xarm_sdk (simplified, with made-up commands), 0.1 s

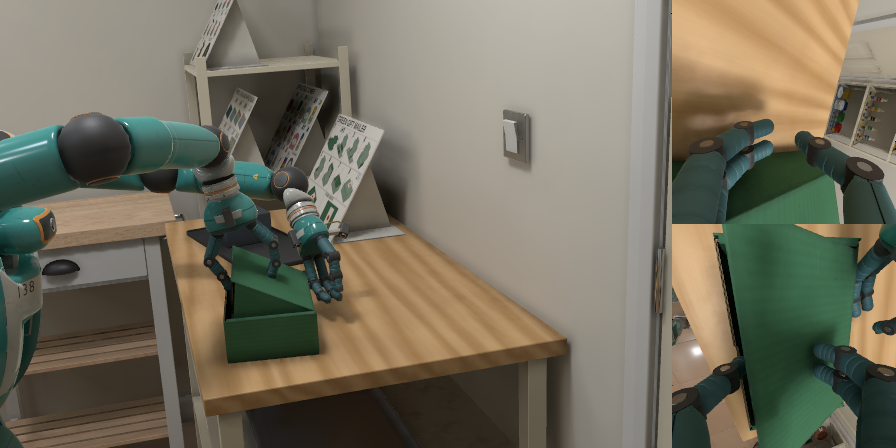R 519 -11 112, 22 1 -98, 98 2 22, 61, tips 0 -42 145, 12 36 146, -12 36 146. L 664 22 61, 27 -65 -71, 27 -66 70, 20, tips 0 19 146, 12 -18 147, -12 -18 146. Base. Camera 586 -1361 539, 6 97 -25, 99 -8 -6
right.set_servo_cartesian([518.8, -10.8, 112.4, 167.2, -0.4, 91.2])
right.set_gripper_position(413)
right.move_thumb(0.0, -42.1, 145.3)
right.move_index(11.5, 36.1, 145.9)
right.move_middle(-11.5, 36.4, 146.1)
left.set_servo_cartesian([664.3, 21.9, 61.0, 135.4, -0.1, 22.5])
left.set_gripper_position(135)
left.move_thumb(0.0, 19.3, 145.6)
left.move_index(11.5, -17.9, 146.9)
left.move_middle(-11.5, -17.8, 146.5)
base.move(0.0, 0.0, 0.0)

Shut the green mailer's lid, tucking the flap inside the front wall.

right.set_servo_cartesian([514.8, -11.8, 103.4, 167.2, -0.4, 91.2])
right.set_gripper_position(391)
right.move_thumb(0.0, -41.1, 145.3)
right.move_index(11.5, 35.8, 146.0)
right.move_middle(-11.5, 35.4, 146.3)
left.set_servo_cartesian([664.5, 21.6, 60.7, 135.4, -0.1, 22.8])
left.set_gripper_position(137)
left.move_thumb(0.0, 19.8, 145.6)
left.move_index(11.5, -17.8, 147.0)
left.move_middle(-11.5, -17.2, 146.4)
base.move(0.0, 0.1, 0.0)
